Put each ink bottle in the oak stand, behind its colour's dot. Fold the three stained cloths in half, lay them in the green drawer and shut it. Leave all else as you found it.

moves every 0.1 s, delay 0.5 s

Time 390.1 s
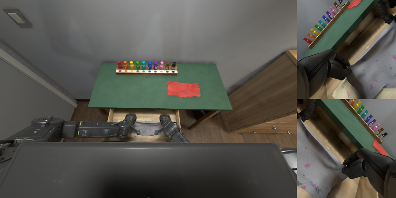C562 R524687307500600499488501599000t514536603i520547605m505546605r491536547l482535543e570621225 L475686308500600500482500402000t515464602i520452605m505453604r492464547l482465543e406603275 E500562

R500511507 L500511508
R500510507 L500511507
R500510507 L500510507
R501509506 L500509506
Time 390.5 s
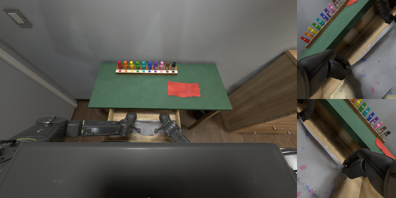C562 R524691310500600500488500599000t514536603i520547605m505546605r491536547l482535543e568622229 L475690311500600500482500402000t515464602i520452605m505453604r492464547l482465543e408605276 E500562

hold
hold
hold
R500500499
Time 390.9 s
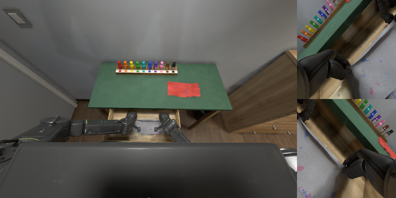C562 R524695313500600500488500599000t514536603i520547605m505546605r491536547l482535543e566623232 L475694314500600500482500402000t515464602i520452605m505453604r492464547l482465543e411606276 E500562

hold
R501500499
R503498499 L503499500
R506497499 L506497499
R509496499 L508496499
R510496500 L509496499
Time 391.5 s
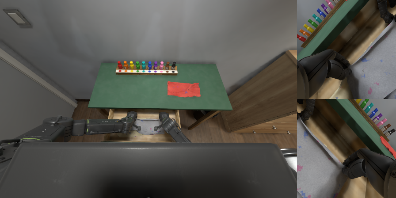C562 R524696314500600500488500599000t514536603i520547605m505546605r491536547l482535543e566623233 L475696315500600500482500402000t515464602i520452605m505453604r492464547l482465543e412607276 E500562

R510498500 L509497500e506500505
R509499500 L509499500e507501505
R509501499 L508501499
R509502499 L508502499
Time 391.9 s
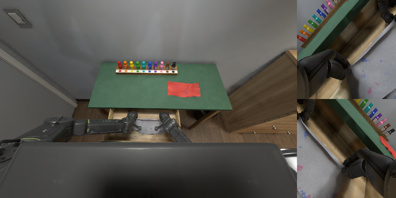C562 R526696314500600500488500599000t514536603i520547605m505546605r491536547l482535543e567623233 L476695315500600500482500402000t515464602i520452605m505453604r492464547l482465543e413607277 E500562

R509503499 L508502499
R508502499 L508502499
R506502499 L505502499
hold
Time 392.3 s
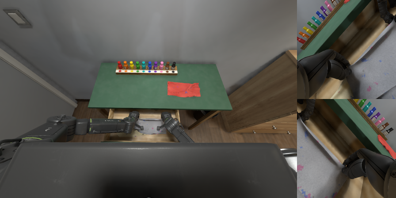C562 R529695314500600500488500599000t514536603i520547605m505546605r491536547l482535543e570622232 L479695315500600500482500402000t515464602i520452605m505453604r492464547l482465543e415607278 E500562

hold
hold
hold
Rt501511495
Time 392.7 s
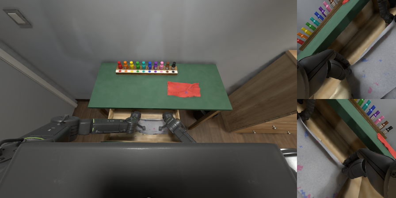C562 R531696314500600500488500599000t514536603i520547605m505546605r491536547l482535543e571622232 L482696315500600500482500402000t515464602i520452605m505453604r492464547l482465543e417609278 E500562

Rt500507497i499494498m500495498r500500501l500500501 Lt499492497i499506498m499505498r500500501l500500501
Rt499498500i500499499m501501499r501498506l501499504 Lt498502500i500501499m500500499r500501503l500501503
Rt499492502i500503500m501505501r500499505l501498506 Lt498507502i500498500m500497501r500501505l501503505
Rt499492502i500504501m500505501r500499506 Lt498508502i500497500m500496501r500501504l501502505
Rt499493502i500504501m500504501l500499503 Lt498507502
Rt500496500i500503500m500503500 Lt499505500i500497500m500497500r500500502l500500502
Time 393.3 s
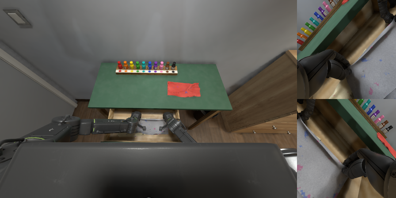C562 R532697314500600500488500599000t514536603i520547605m505546605r491536547l482535543e571622232 L482696315500600500482500402000t515464603i520452605m505453605r492464547l482465543e417609278 E500562

Rt500497500i500503500m500503500r500500501l500500501 Lm500497500
Rr500500501l500500501 Lt500502500r500500502l500500501
Ri500501500
Rt500498500i500502500m500502500 Lt500503500i500497500m500497500
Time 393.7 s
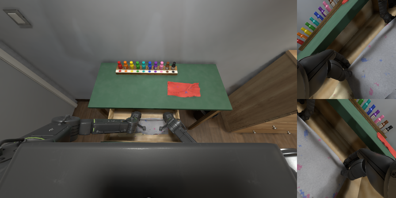C562 R532697314500600500488500599010t512528605i520551606m505551605r491534554l482533549e571622232 L482696315500600500482500402010t513472605i520449605m505449605r492465552l482467548e417609278 E500562

Rt500497500i500503500m500503500 Lr500501501
Ri500502500
hold
Rt500498500i500502500m500502500 Lt500503500i500497500m500497500
Rt500497500i500503500m500503500
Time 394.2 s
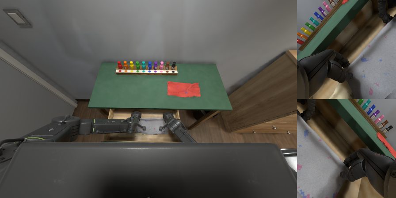C562 R532697314500600500488500599016t512525604i520554605m505554605r491534555l482533550e571622232 L482696315500600500482500402017t512475605i520446605m505446605r492466555l482467550e417609278 E500562

Rm500502500
hold
R500498499 L500499499
R500494498 L500494498
R500489497e507498498 L500489497
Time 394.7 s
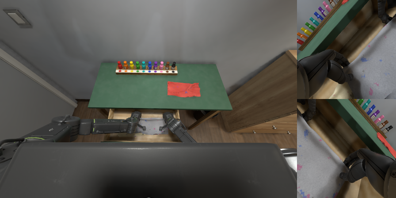C562 R532697314500600500488500599023t512522604i520558606m505558606r491534555l482533550e571622232 L482696315500600500482500402024t512479604i520442605m505442605r492466555l482467550e417609278 E500562

R499484494e509497495 L499484494
R497481491m500501500 L498482491t501501500i500499500
R496476488 L497478488
R496472486t500499500i500501500 L497474487m500499500
R496466489 L496468489t500501500e483488502
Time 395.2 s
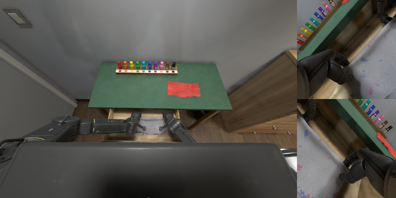C562 R532695313500600500488500599026t512520604i520559606m505559606r491534555l482533550e572621232 L482695315500600500482500402026t512480604i520441605m505441605r492466555l482467550e416608278 E500562

R496461493t501498500i500501500m500501500 L497462493t500501500i500499500m500499500e483486505
R496457497 L498457497e483484507
R496454500i500501500 L498454499t500501500i500499500m500499500e484484506
R496452501t500499500 L497452501e485483507
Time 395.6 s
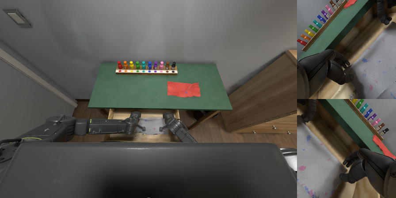C562 R531688311500600500488500599026t512520604i520559606m505559606r491534555l482533550e575620228 L481688312500600500483500402027t513480604i520441605m505441605r492466555l482467550e412606277 E500562

R497452504i500501500m500501500 L497452503t500502500i500499500m500498500e487483508
R497456512i500501500 L497456512m500499500e490482511
R497462522t500499500i500501500m500501500 L498462523i500499500m500499500
R496474536 L498473537
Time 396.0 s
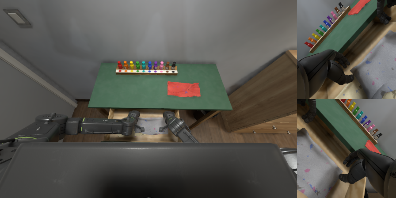C562 R529674308500600500488500599029t513518604i520560606m505560606r491534555l482533550e578619226 L481674310500600500482500402029t513481604i520440605m505440605r492466555l482467550e406601279 E500562

R496485547i500501500m500501500 L498485546
R497493554 L498494553
R497497555t500499500 L498497555t500501500i500499500m500499500e510488521
R497498555 L499498555e512488522
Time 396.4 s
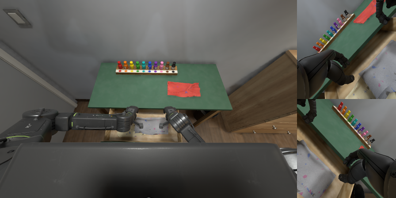C562 R528658311500600500488500599031t513518604i520561606m505561606r491534555l482533550e578619231 L480658312500600500483500402032t513483604i520439605m505438605r492466555l482467550e402595283 E500562

R498499555 L498498555
R498498555 L499498555
R498498555t500499500i500501500m500501500 L498498555
R497499553 L498498554
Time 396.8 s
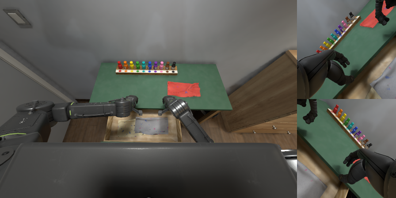C562 R527653327500600499488501599032t513517604i520562606m505562606r491534555l482533550e573622246 L479653329500600500482500402032t513483604i520438605m505438606r492466555l482467550e404590289 E500562

R497499550e491484545 L498498550e521492519
R498499544e497481542 L499498544e520492518
R499499537e498482536 L499498537t500501500i500499500
R500499528e498485527 L500499527
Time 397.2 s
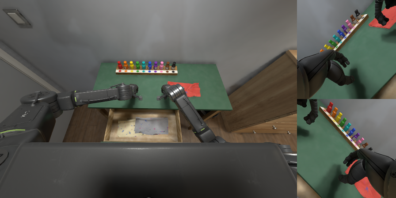C562 R526653347500600499488501599033t513516604i520562606m505562606r491534555l482533550e568620263 L479653348500600500482500402034t512484604i520437605m505437606r492466555l482467550e409587295 E500562

R500499519e498489520 L500498519
R500499510e499493512 L499499510
R500499504
hold
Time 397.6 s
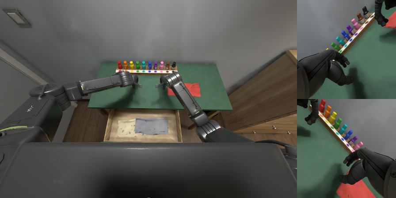C562 R526653364500600499488501599035t513516604i520563606m505563606r491534555l482533550e565614277 L478653365500600500482500402034t512484604i520437605m505437606r492466555l482467550e416584301 E500562

L500499499
hold
hold
B500494500
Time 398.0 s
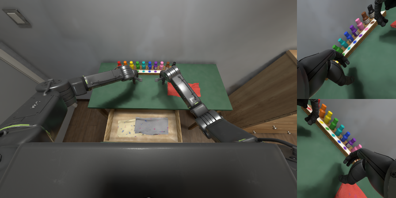C562 R525653371500600499488501599035t513516604i520563606m505563606r491534555l482533550e565611282 L478653372500600500482500402035t512485604i520437605m505437606r492466555l482467550e418584303 E500562

B500483500
B500469500
B500458500
B501449500
B501442500
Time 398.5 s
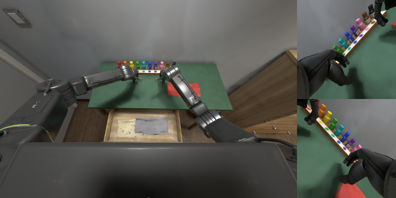C562 R526653371500600500488500599035t513516604i520563606m505563606r491534555l482533550e566611282 L478653373500600500482500402035t512485604i520437605m505437606r492466555l482467550e419584303 E500562

B501438500
B500436500
B500437500
B501441500
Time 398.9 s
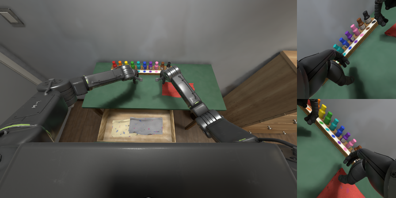C562 R526653371500600500488500599035t513516604i520563606m505563606r491534555l482533550e566611282 L479653373500600500482500402035t512485604i520437605m505437606r492466555l482467550e420584303 E500562

B501447500
B500456500
B500466500
B500478500
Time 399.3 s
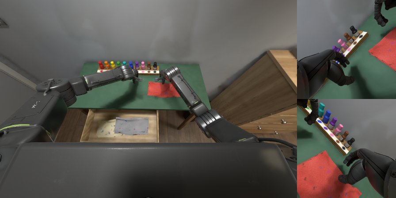C562 R525653371500600500488500599035t513516604i520563606m505563606r491534555l482533550e565611282 L478653372500600500482500402035t512485604i520437605m505437606r492466555l482467550e418584303 E500562

B500490500
hold
hold
hold
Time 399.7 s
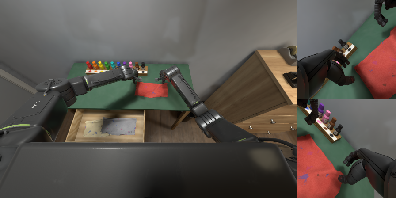C562 R524653371499600500488500599035t513516604i520563606m505563606r491534555l482533550e563611282 L477653372499600500482500402035t512485604i520437605m505437606r492466555l482467550e417584303 E500562

hold
hold
R502505501500501500500e502497504 L503505502500501500500i500501500
R501512503t500501500i500499500m500499500e503494507 L503512506500502500500i500499500
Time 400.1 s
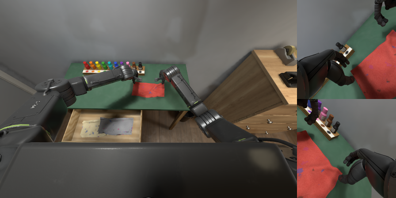C562 R525653371500600500488500599035t513516604i520563606m505563606r491534555l482533550e565611282 L478653373500600500483500402035t512485604i520437605m505437606r492466555l482467550e419584303 E500562

R502519506500502500500e500495508 L504520510500503500500t500499500i500501500
R503523506500503500500e495497506 L504523511
R503523505 L504523508500502500500
R502522503 L503521505
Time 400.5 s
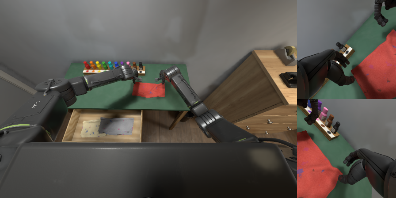C562 R525653372500600500488500599035t513516604i520563606m505563606r491534555l482533550e565611282 L478653373500600500482500402035t512485604i520437605m505437606r492466555l482467550e419584303 E500562

R501518501 L501517501
R500514499501500500500 L501514500
R499510499 L500510499
R500508498 L500508499
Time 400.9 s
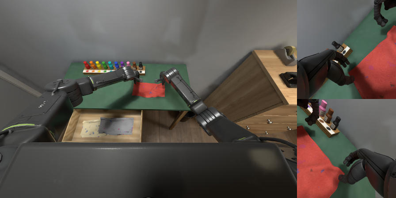C562 R526660374500600499491501600033t513517604i520562606m505562606r491534555l482533550e564610284 L479661376500600500479500402034t512484604i520437605m505437606r492466555l482467550e425586304 E500562

R500506499 L500506499
R500506499 L500505499
R500505499 L500505499
R500505499 L500505499
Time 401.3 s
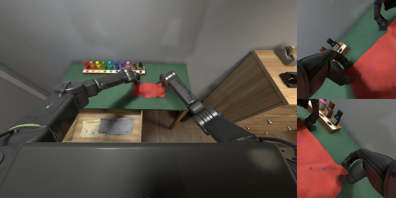C562 R526666374500600500491500600033t513517604i520562606m505562606r491534555l482533550e563610284 L480666377500600500479500402034t512484604i520438605m505437606r492466555l482467550e429589304 E500562

hold
Rt500502500i500498500m500498500 Lt500498500i500502500m500502499
R501502498t500505499i500497499m500497499 L500501497t500496500m500503499
R501502497t500501500i500497500m500497500 L500500496t500499500m500502500
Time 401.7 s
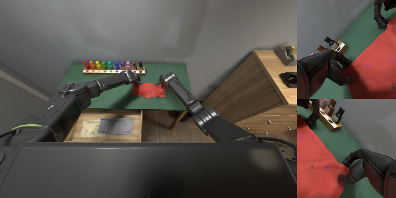C562 R526669374500600500491500600033t513517604i520562606m505562606r491534555l482533550e562610285 L480669377500600500479500402034t512484604i520438605m505437606r492466555l482467550e431590303 E500562

R501502496t500502500i500498500m500498500 L500500496t500499500
R500502496t501509499i500496500m500496499r500500498l500500499 L500500496t501494499i500503499m500503499r500500499l500500499
R501501496t502516496i499492498m500492497l501500498 L500500495t500497500i500504500m500504500r499500500l500500501
R501501496t502517496i499491498m500492497r500500497 L500500495m500504501
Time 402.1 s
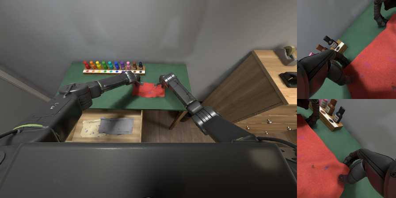C562 R526669375500600500491500600030t512517604i520561605m505561605r491534555l482533550e561610285 L480669378500600500479500402031t512483604i520439605m505439605r492466555l482467550e431591304 E500562

R501501496t502514496i499493498m500493498l501501498 L500500495t500498501i500503501m500504501r500500501l500500501
R500500496t501508498i500495499m500495499r500500498l501500498 L500500495t501498501i500504500m500505500
R500499495t500506498i500496499r500500498l500500498 L500500494t501498501i500505500
R500499495t500506498i500495499m499496499r500500498l500500498 L500501494t501497500i500506499m500505499
